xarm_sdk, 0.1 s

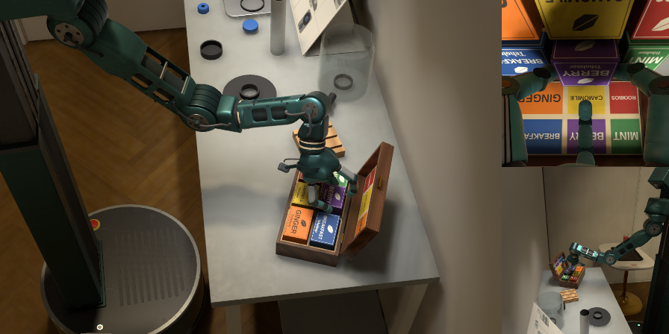R 607 -283 903, 46 -23 -86, 77 59 26, 62, tips 0 -45 153, 39 23 153, -24 14 150. Base. Camera 234 -1182 2253, 11 60 -79, 98 -19 -1
arm.set_servo_cartesian([606.6, -283.3, 903.3, 163.3, 26.3, 119.8])
arm.set_gripper_position(356)
arm.move_thumb(0.0, -44.6, 152.8)
arm.move_index(39.1, 22.6, 152.7)
arm.move_middle(-24.1, 13.9, 150.0)
base.move(0.0, 0.0, 0.0)

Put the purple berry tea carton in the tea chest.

arm.set_servo_cartesian([606.7, -283.1, 903.4, 163.3, 26.3, 119.8])
arm.set_gripper_position(368)
arm.move_thumb(0.0, -46.1, 152.8)
arm.move_index(39.6, 22.8, 152.4)
arm.move_middle(-25.6, 14.9, 150.0)
base.move(-0.2, 0.0, 0.0)
